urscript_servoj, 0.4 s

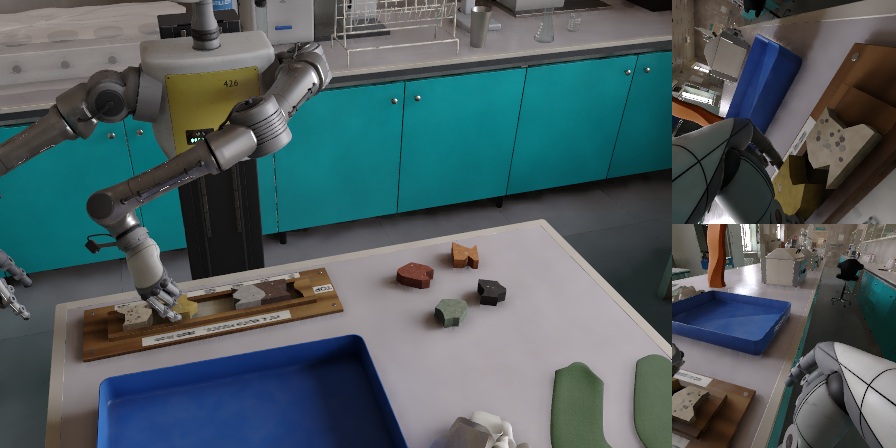R joints 5 65 14 97 -90 73 -166, 532 -433 972, -4 50 -86, 100 0 -5, 56, tips 11 2 134, 16 100 136, 7 47 80, -11 44 71. L joints 103 -3 -93 65 -112 96 -100, 543 -165 892, -4 48 -88, -100 -3 4, 34, tips 13 -14 134, 16 -80 135, 7 -48 68, -11 -47 60. Torso joints 680. Base. Camera 1639 -133 1799, -80 23 -56, 27 96 0
servoj([0.0887, 1.1429, 0.2465, 1.6976, -1.5755, 1.2676, -2.8955]) # right
rq_move(118) # right
set_thumb([0.011, 0.002, 0.134]) # right
set_index([0.016, 0.100, 0.136]) # right
set_middle([0.007, 0.047, 0.080]) # right
set_ring([-0.011, 0.044, 0.071]) # right
servoj([1.7965, -0.0496, -1.6182, 1.1370, -1.9506, 1.6675, -1.7421]) # left
rq_move(171) # left
set_thumb([0.013, -0.014, 0.134]) # left
set_index([0.016, -0.080, 0.135]) # left
set_middle([0.007, -0.048, 0.068]) # left
set_ring([-0.011, -0.047, 0.060]) # left
set_torso([0.680])
set_base([0.000, 0.000, 0.0000])

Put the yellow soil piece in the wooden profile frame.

servoj([0.0886, 1.1405, 0.2442, 1.6959, -1.5774, 1.2658, -2.8978]) # right
set_middle([0.007, 0.047, 0.079]) # right
servoj([1.7529, -0.0600, -1.5878, 1.1584, -2.0387, 1.7104, -1.7106]) # left
rq_move(208) # left
set_thumb([0.010, -0.036, 0.130]) # left
set_index([0.019, -0.059, 0.131]) # left
set_ring([-0.011, -0.046, 0.060]) # left
set_torso([0.681])
